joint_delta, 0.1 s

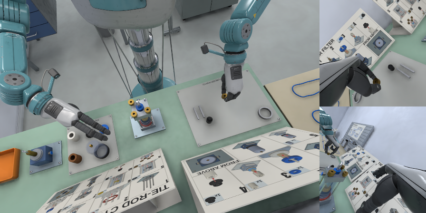R joints 42 17 -46 68 91 -46 -50, 524 -1 203, 4 47 -88, 44 78 44, 96, tips 15 -12 123, 21 106 124, 4 106 125. L joints -23 56 -12 115 10 -51 61, 327 394 93, 0 0 -100, -96 -28 0, 6, tips 16 -31 124, 16 -58 126, 6 -45 62. Torso joints 509. Base. Camera 658 256 669, -42 -15 -90, -14 99 -10

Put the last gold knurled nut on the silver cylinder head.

Rt500500500i500500500m500500500 L554551435520566552400494t501485495i502514495m500500500 B500500500
